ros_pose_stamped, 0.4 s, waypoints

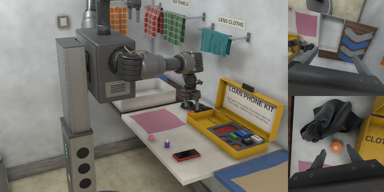R 603 50 840, 22 11 -97, 43 -90 0, 66. L 397 455 1318, 0 0 -100, 0 100 0, 110. Base. Camera -403 -1389 1648, 39 83 -39, 90 -43 1
right_pose: {position: {x: 0.6029, y: 0.0499, z: 0.8405}, orientation: {x: -0.968, y: -0.221, z: -0.118, w: 0.028}}
right_gripper: {position: 0.0660}
left_pose: {position: {x: 0.3974, y: 0.4548, z: 1.3181}, orientation: {x: 0.000, y: 1.000, z: 0.000, w: 0.000}}
left_gripper: {position: 0.1100}
base: {forward: 0.0000, left: 0.0000, turn_left: 0.000}

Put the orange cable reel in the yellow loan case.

right_pose: {position: {x: 0.6023, y: 0.0504, z: 0.7999}, orientation: {x: -0.968, y: -0.221, z: -0.118, w: 0.028}}
left_pose: {position: {x: 0.3977, y: 0.4549, z: 1.3179}, orientation: {x: 0.000, y: 1.000, z: 0.000, w: 0.000}}
